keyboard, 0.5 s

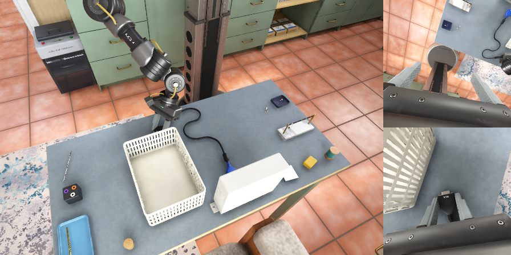R -105 715 529, -29 88 -38, -80 0 60, 35. L 311 265 799, 0 100 0, -85 0 -52, 110. Camera 730, 2 80 61, 100 -3 0

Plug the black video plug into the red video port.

R> r11 x34
